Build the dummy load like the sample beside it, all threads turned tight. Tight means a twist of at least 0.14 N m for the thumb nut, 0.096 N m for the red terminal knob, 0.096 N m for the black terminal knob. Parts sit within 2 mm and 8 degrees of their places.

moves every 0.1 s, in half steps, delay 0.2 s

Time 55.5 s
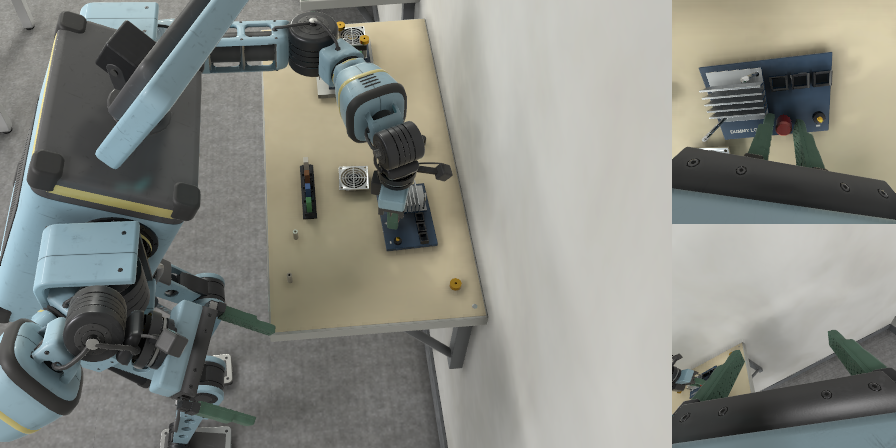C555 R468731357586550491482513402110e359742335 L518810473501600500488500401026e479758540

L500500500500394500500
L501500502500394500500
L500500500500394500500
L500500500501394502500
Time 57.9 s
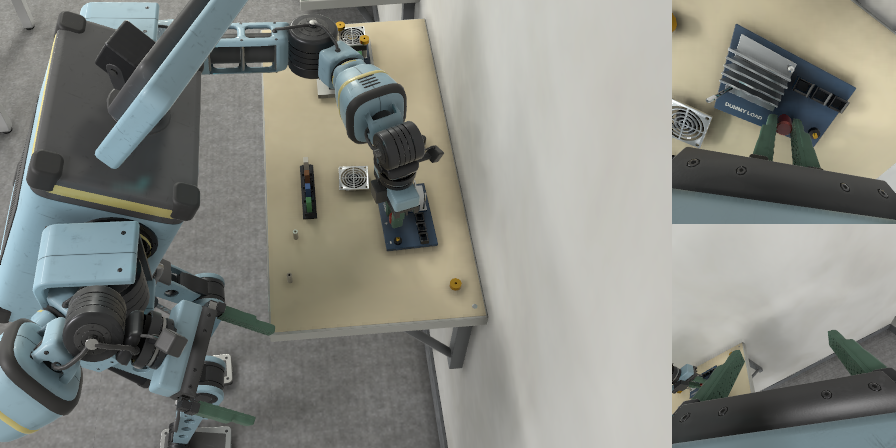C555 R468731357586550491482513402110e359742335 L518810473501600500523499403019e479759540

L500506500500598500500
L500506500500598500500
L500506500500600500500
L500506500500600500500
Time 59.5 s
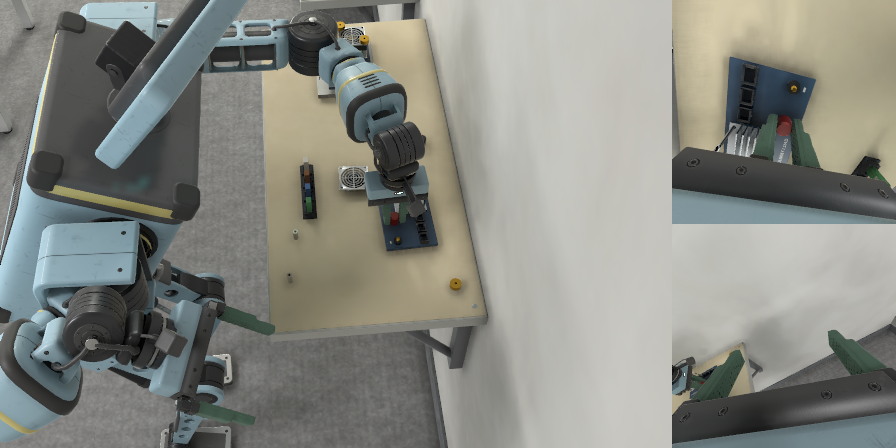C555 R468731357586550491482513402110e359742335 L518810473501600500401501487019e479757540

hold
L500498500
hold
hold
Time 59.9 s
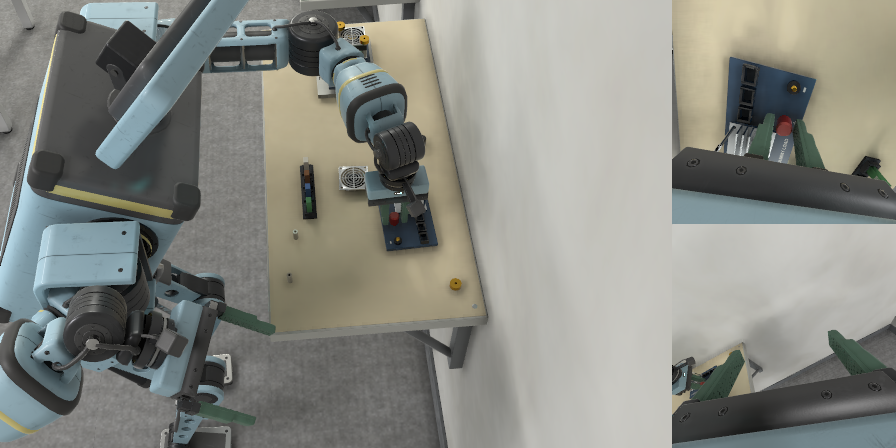C555 R468731357586550491482513402110e359742335 L518810473501600500401501487026e479757540

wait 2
L500486500
L499472503
L501458511497496499500
L504452523493492499518
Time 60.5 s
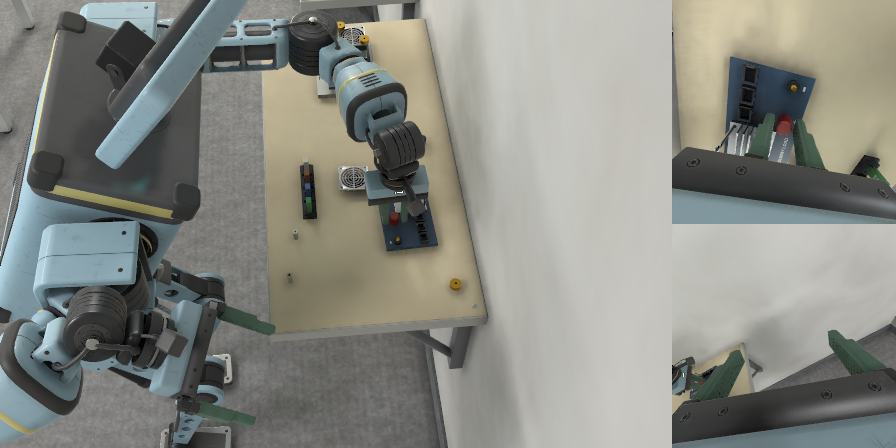C555 R468731357586550491482513402110e359742335 L518809473501600500401501487026e479756540

L506460538485486497500
L510472550479480496500
L512482558476478495500e474504584
L511486560475478493500
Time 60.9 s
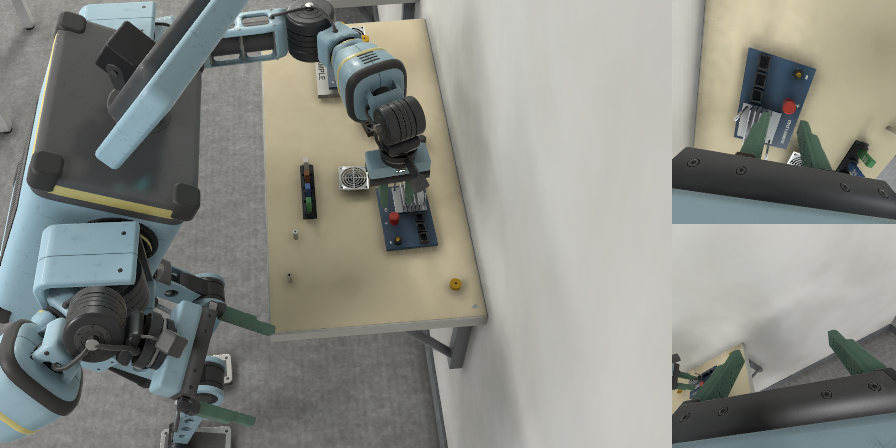C555 R468731357586550491482513402110e359742335 L519800477502600494402501481043e478753547

L511490560474476492500
L514494561476476491500
L515498563478478490500
L514500561478478490500
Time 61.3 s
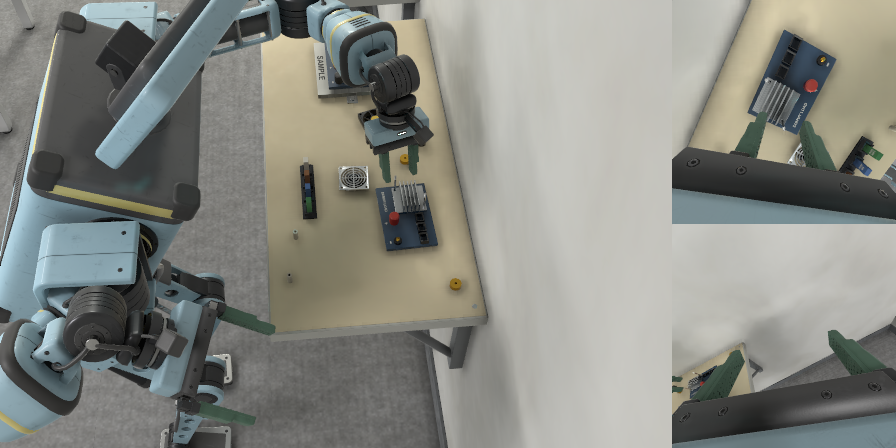C555 R468731357586550491482513402110e359742335 L522796492512596474408501461044e469756570

L514500561477476488500
L515502563478476485500
L516504565479478484500
L516506565480478486500
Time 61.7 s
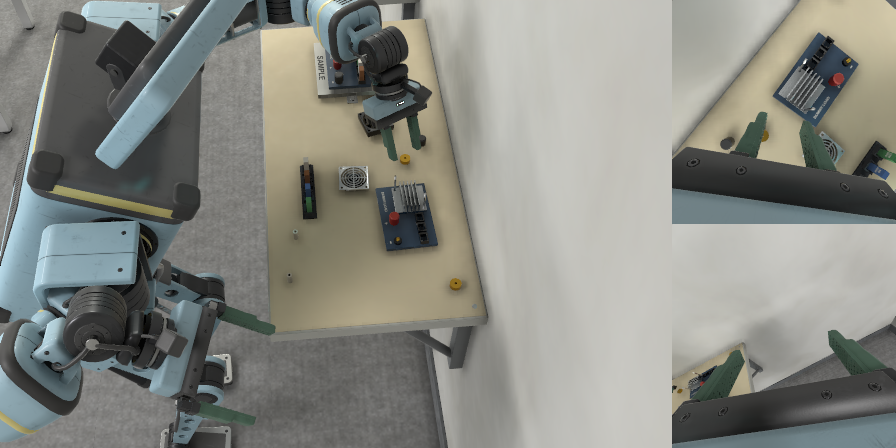C555 R468731357586550491482513402110e359742335 L525796504524590462415500448044e461760582

L515506563480478486500
L515510558482478485500
L513510550485480486500e449504536
L509510541489484488500e460500527
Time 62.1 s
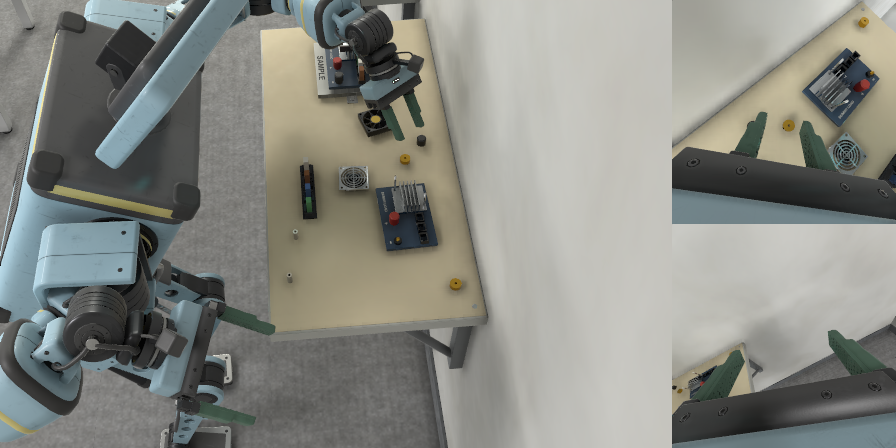C555 R468731357586550491482513402110e359742335 L528797518540579454425500434044e448764593

L508508530492488491500e470506517
L505506520493492492500
L502504512
hold
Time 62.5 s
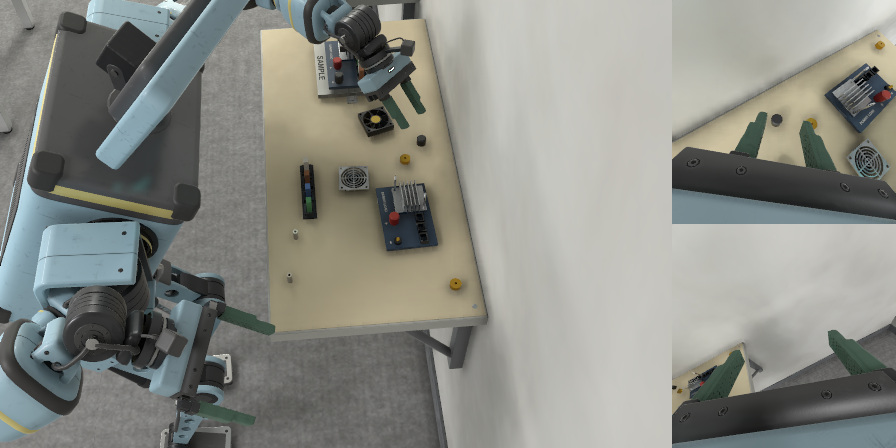C555 R468731357586550491482513402110e359742335 L530799528553571453434500425044e439765599

hold
hold
L506512494500500500496
L512526489
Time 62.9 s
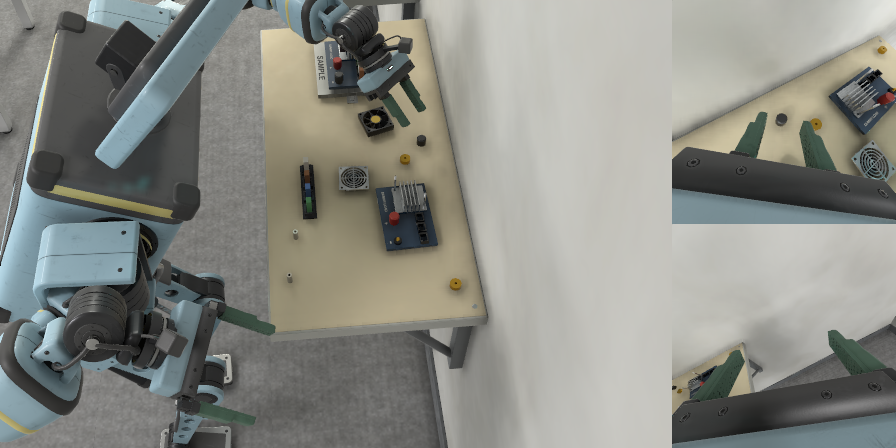C555 R468731357586550491482513402110e359741335 L531799529555569453435500424044e437766600

L516534484
L517536486
L515538487
L515536489
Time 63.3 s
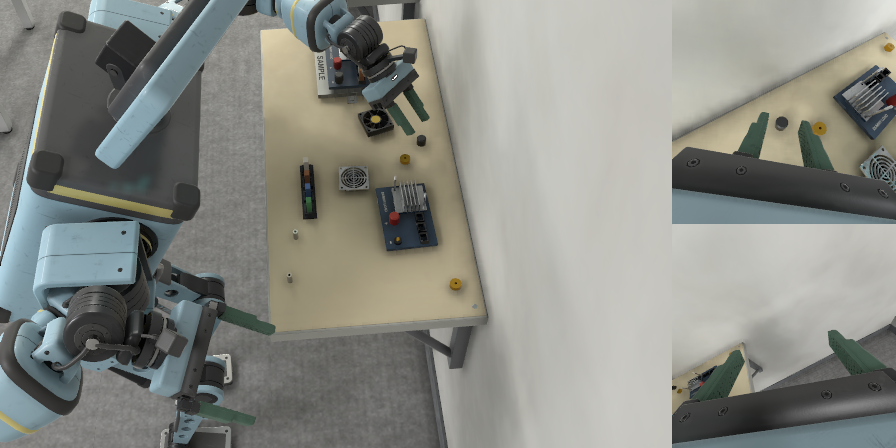C555 R468731357586550491482513402110e359741335 L533805527555569453435500424040e440768598

L511526491
L504518495
L501508497
hold
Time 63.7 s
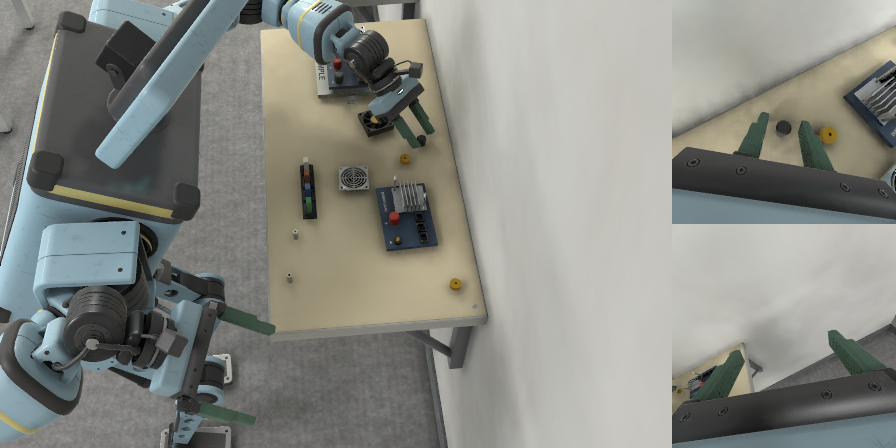C555 R468731357586550491482513402110e359741335 L536812524555569453435500424040e442772595

hold
L500500500500500500460
hold
hold
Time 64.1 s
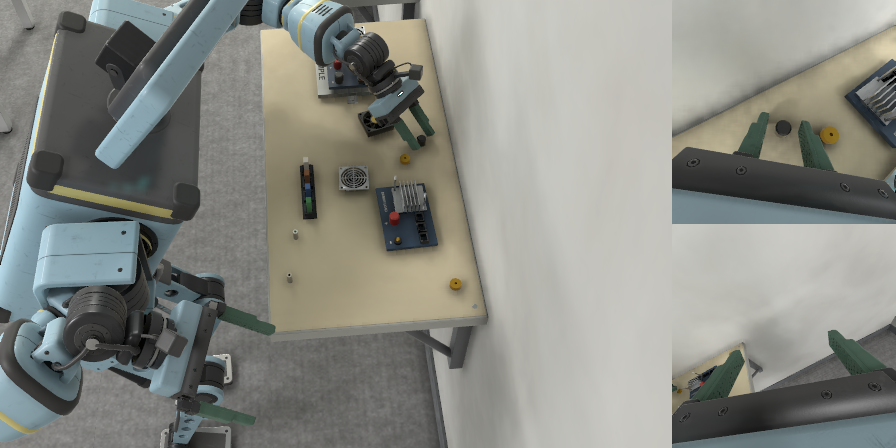C555 R468731357586550491482513402110e359741335 L536813524555569453435500424038e443772595

hold
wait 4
L500486500
L500472496
L497462483
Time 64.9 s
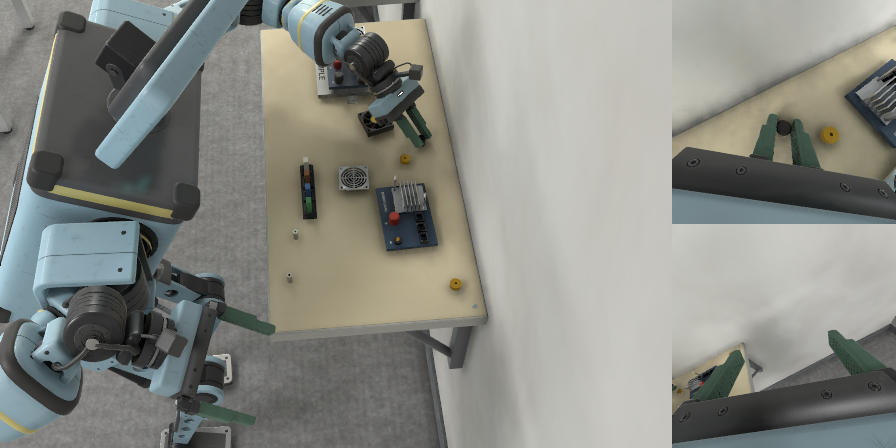C555 R468731357586550491482513402110e359741335 L536812524555569453435500424019e443772595

L492460466
L485462442
L482468423e532490479
L479476411
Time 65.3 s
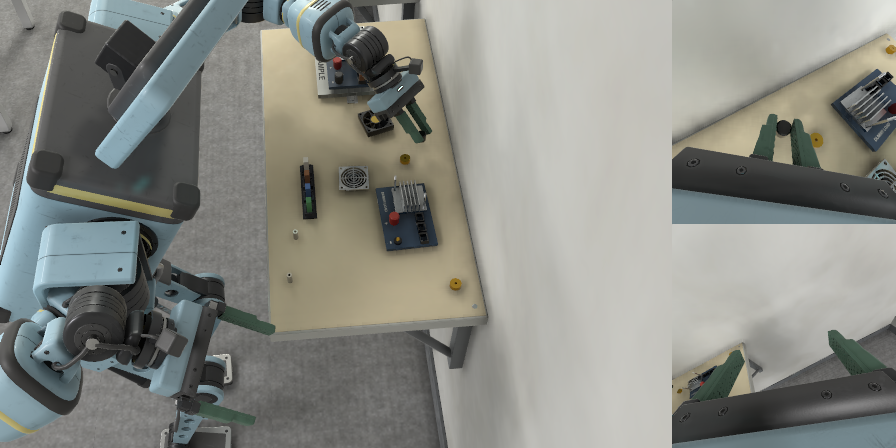C555 R468731357586550491482513402110e359741335 L535805520555569453435500424019e444770595

L479482406
L478490404
L478494404
L478498404
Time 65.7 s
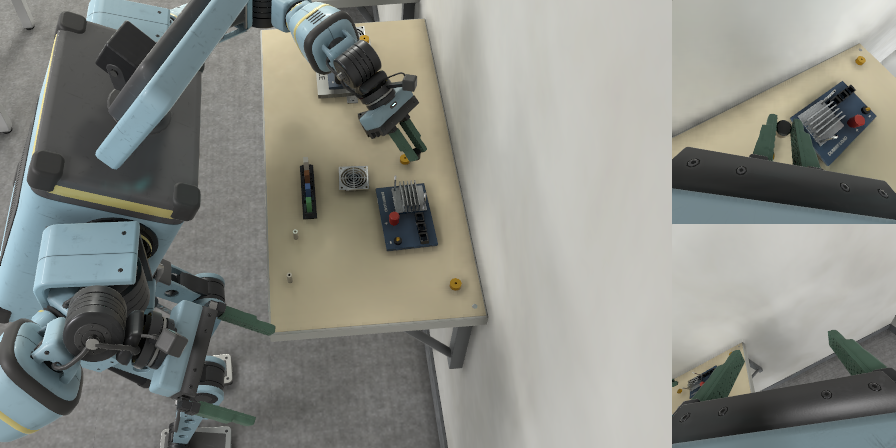C555 R468731357586550491482513402110e359742335 L530799501555569453435500424019e452770588

L476502405e544510440
L478506409e541510438
L480508412e537514435
L482512425e529516442
